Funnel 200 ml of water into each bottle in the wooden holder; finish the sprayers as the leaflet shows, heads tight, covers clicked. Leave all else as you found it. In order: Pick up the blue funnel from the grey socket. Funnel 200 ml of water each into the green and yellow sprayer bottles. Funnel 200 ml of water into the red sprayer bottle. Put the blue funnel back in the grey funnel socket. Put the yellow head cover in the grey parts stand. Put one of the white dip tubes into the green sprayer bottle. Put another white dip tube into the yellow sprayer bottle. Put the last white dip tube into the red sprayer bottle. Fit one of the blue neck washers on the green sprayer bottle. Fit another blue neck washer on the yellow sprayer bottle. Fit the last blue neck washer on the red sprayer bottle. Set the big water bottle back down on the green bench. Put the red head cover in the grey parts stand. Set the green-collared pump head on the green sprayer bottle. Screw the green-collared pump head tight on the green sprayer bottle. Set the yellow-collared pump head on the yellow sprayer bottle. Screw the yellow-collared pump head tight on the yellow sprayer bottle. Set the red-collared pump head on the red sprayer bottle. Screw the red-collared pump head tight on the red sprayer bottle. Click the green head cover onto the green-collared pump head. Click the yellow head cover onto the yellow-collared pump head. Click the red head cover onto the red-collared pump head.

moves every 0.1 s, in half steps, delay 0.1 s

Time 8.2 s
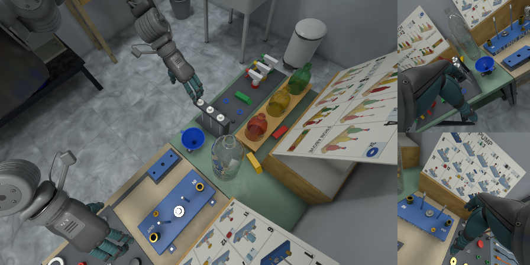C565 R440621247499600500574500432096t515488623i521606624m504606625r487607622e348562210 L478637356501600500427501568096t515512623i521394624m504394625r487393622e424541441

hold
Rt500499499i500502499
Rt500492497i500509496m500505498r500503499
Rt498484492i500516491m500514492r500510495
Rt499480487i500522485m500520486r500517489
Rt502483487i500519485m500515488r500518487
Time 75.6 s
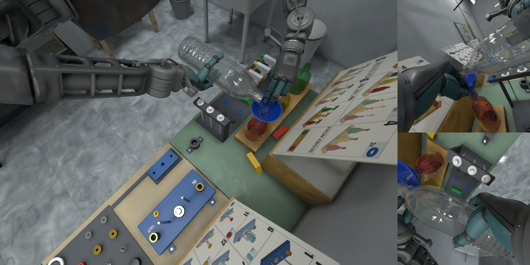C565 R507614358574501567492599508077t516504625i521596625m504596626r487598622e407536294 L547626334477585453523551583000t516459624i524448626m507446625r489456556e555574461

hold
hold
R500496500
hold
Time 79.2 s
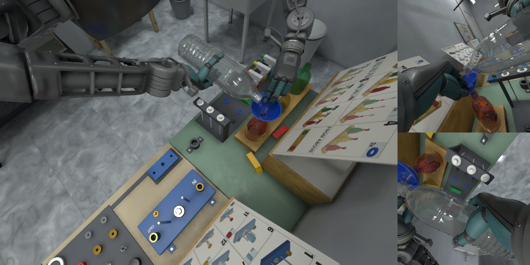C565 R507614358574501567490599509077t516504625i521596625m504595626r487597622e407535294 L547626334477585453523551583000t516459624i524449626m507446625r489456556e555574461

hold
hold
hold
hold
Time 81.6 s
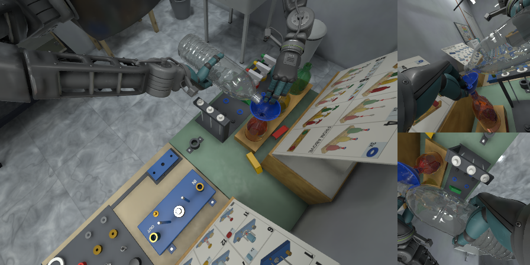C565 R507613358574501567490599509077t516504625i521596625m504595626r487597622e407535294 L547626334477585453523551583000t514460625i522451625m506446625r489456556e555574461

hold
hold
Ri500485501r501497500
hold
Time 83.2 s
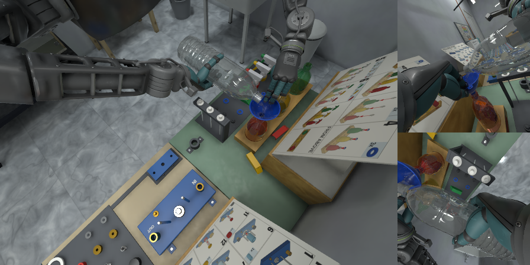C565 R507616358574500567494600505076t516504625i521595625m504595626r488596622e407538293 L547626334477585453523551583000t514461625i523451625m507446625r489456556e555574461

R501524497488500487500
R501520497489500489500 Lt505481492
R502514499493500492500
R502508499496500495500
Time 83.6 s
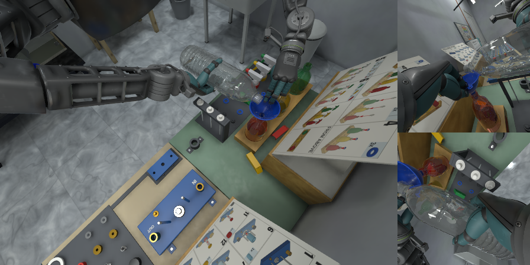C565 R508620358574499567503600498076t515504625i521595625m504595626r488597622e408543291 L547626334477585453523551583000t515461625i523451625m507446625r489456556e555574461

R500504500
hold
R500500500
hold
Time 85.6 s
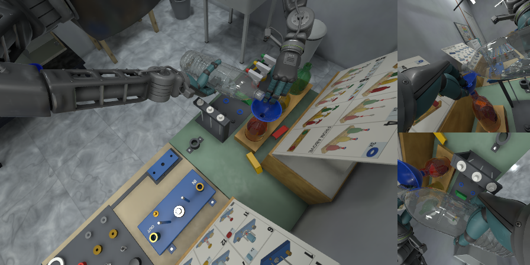C565 R508621358574499567505600496076t513504625i521595625m504595626r488597621e408544291 L547626334477585453523551583000t515459625i524448626m506446625r489456556e555574461

hold
hold
hold
hold
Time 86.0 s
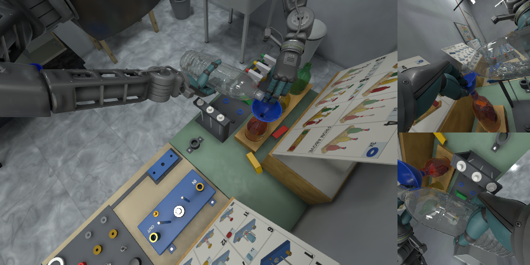C565 R508621358574499567505600496076t513504625i521595625m504595626r488597621e408544291 L547626334477585453523551583000t516459625i524448626m506446625r489456556e555574461

hold
hold
hold
hold
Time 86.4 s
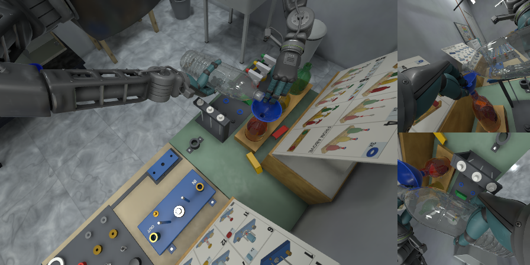C565 R508621358574499567505600496076t513504625i521595625m504595626r488597621e408544291 L547626334477585453523551583000t516459625i524448626m506446625r489456556e555574461

hold
hold
hold
hold
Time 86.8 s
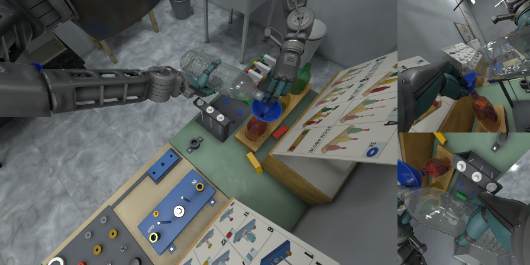C565 R508621358574499567505600496076t513504625i521595625m504595626r488597621e408544291 L547626334477585453523551583000t516459625i524448626m506446625r489456556e555574461

hold
hold
Lt503482493i497511496
hold
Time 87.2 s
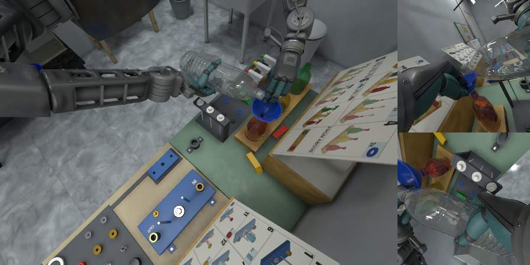C565 R508621358574499567505600496076t513504625i521595625m504595626r488597621e408544291 L547626334477585453523551583000t516459625i524448626m506446625r489456556e555574461

hold
hold
hold
hold
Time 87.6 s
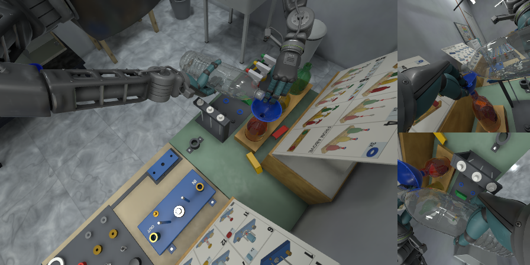C565 R508621358574499567505600496076t513504625i521595625m504595626r488597621e408544291 L547626334477585453523551583000t515459625i524448626m506446625r489456556e555574461

hold
hold
hold
hold
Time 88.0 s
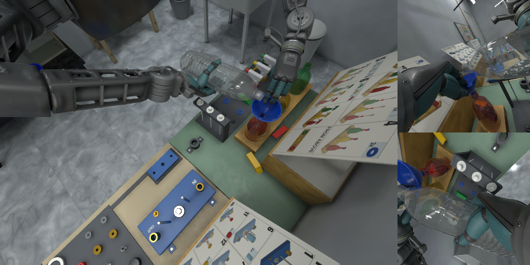C565 R508621358574499567505600496076t513504625i521595625m504595626r488597621e408544291 L547626334477585453523551583000t515459625i524448626m506446625r489456556e555574461

hold
hold
hold
hold
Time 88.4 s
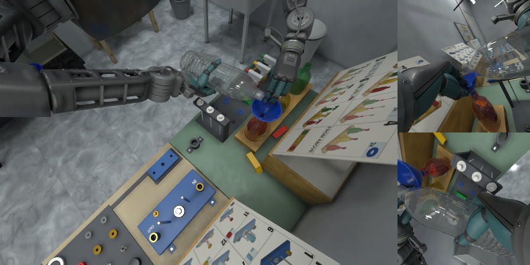C565 R508621358574499567505600496076t513504625i521595625m504595626r488597621e408544291 L547626334477585453523551583000t515459625i524448626m506446625r489456556e555574461

hold
hold
hold
hold
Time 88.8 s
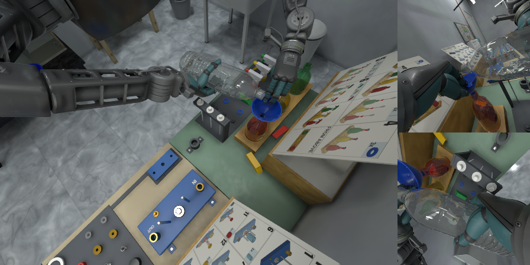C565 R508621358574499567505600496076t513504625i521595625m504595626r488597621e408544291 L547626334477585453523551583000t515459625i524448626m506446625r489456556e555574461

hold
hold
hold
hold
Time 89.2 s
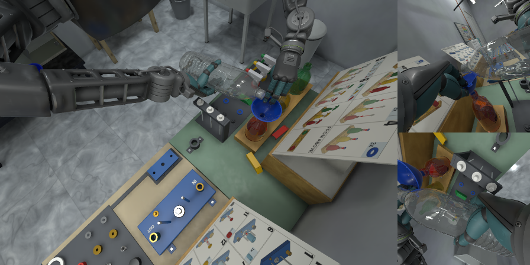C565 R508621358574499567505600496076t513504625i521595625m504595626r488597621e408544291 L547626334477585453523551583000t515459625i524448626m506446625r489456556e555574461

hold
Lt502482493i497512495
hold
hold
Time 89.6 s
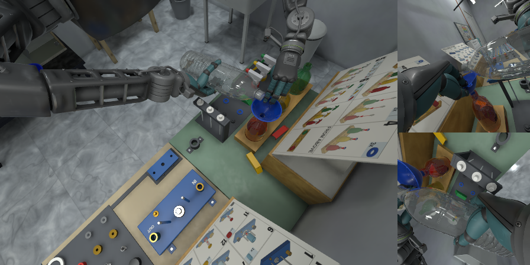C565 R508621358574499567505600496076t513504625i521595625m504595626r488597621e408544291 L547626334477585453523551583000t515459625i524449626m506446625r489456556e555574461

hold
hold
hold
hold
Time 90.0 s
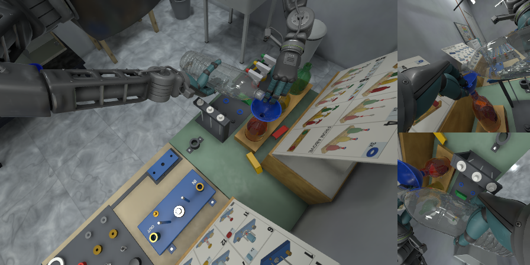C565 R508621358574499567505600496076t513504625i521595625m504595626r488597621e408544291 L547626334477585453523551583000t515460625i524449626m506446625r489456556e555574461

hold
hold
hold
hold
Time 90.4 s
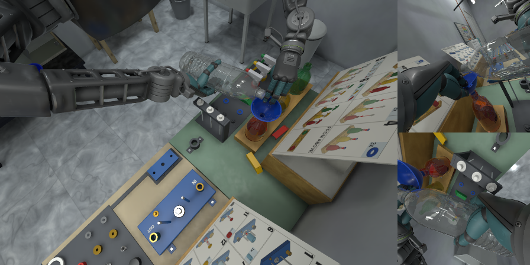C565 R508621358574499567505600496076t513504625i521595625m504595626r488597621e408544291 L547626334477585453523551583000t515460625i524449626m506446625r489456556e555574461

hold
hold
hold
hold
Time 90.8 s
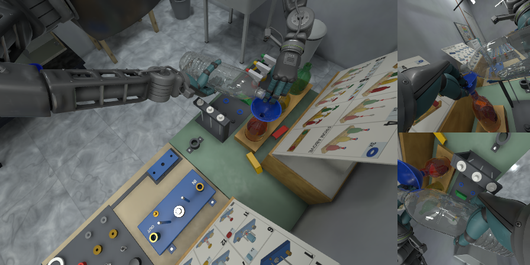C565 R508621358574499567505600496076t513504625i521595625m504595626r488597621e408544291 L547626334477585453523551583000t515460625i524449626m506446625r489456556e555574461

hold
hold
hold
hold
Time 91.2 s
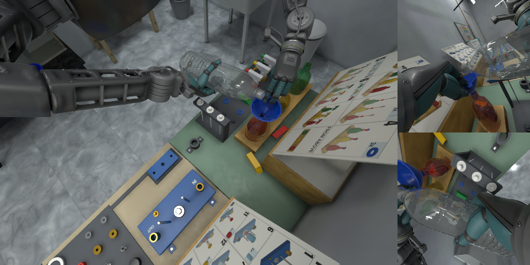C565 R508621358574499567505600496076t513504625i521595625m504595626r488597621e408544291 L547626334477585453523551583000t515460625i524449626m506446625r489456556e555574461

hold
hold
hold
hold
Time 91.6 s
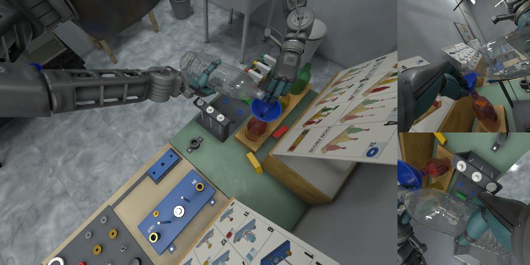C565 R508621358574499567505600496076t513504625i521595625m504595626r488597621e408544291 L547626334477585453523551583000t515460625i524449626m506446625r489456556e555574461

hold
hold
hold
hold
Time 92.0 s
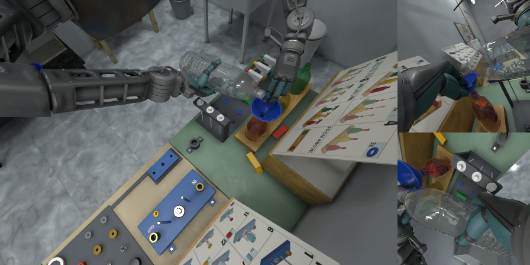C565 R508621358574499567505600496076t513504625i521595625m504595626r488597621e408544291 L547626334477585453523551583000t515460625i524449626m506446625r489456556e555574461

Li496512495m500507496
hold
hold
hold
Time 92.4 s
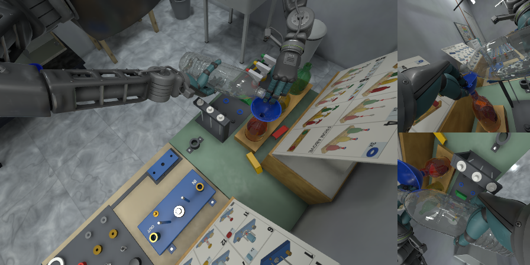C565 R508621358574499567505600496076t513504625i521595625m504595626r488597621e408544291 L547626334477585453523551583000t515459625i523449626m506446625r489456556e555574461

hold
hold
hold
hold
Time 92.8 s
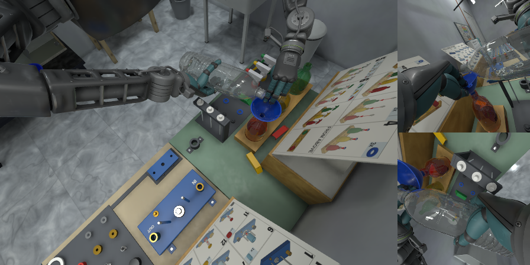C565 R508621358574499567505600496076t513504625i521595625m504595626r488597621e408544291 L547626334477585453523551583000t515459625i523449626m506446625r489456556e555574461

hold
hold
hold
hold
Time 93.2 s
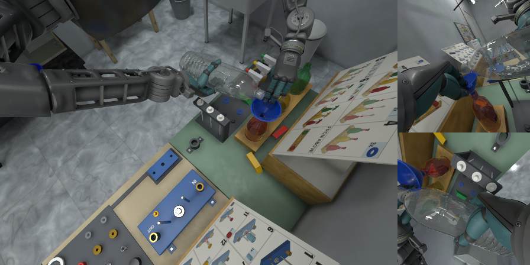C565 R508621358574499567505600496076t513504625i521595625m504595626r488597621e408544291 L547626334477585453523551583000t515459625i523449626m506446625r489456556e555574461

hold
hold
hold
hold
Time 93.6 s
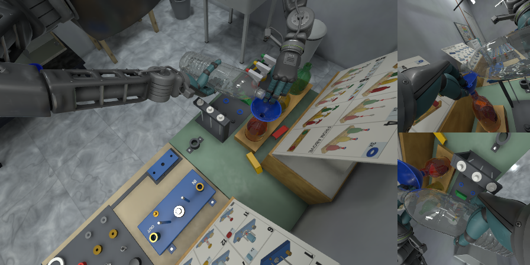C565 R508621358574499567505600496076t513504625i521595625m504595626r488597621e408544291 L547626334477585453523551583000t515459625i523449626m506446625r489456556e555574461

hold
hold
hold
hold
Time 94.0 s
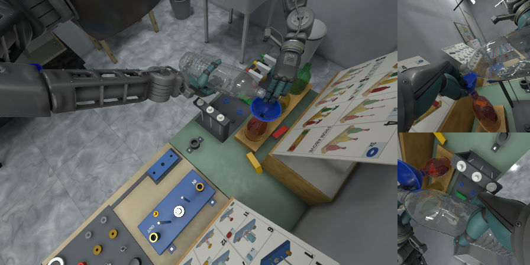C565 R508621358574499567505600496076t513504625i521595625m504595626r488597621e408544291 L547626334477585453523551583000t515459625i523449626m506446625r489456556e555574461

hold
hold
hold
Lt504482493
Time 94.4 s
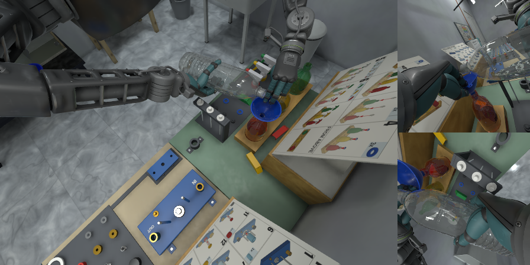C565 R508621358574499567505600496076t513504625i521595625m504595626r488597621e408544291 L547626334477585453523551583000t515459625i523449626m506446625r489456556e555574461

hold
hold
hold
hold
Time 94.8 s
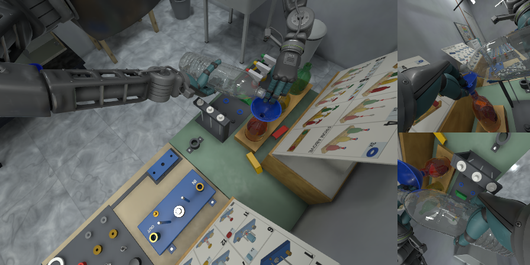C565 R508621358574499567505600496076t513504625i521595625m504595626r488597621e408544291 L547626334477585453523551583000t515459625i523449626m506446625r489456556e555574461

hold
hold
hold
hold
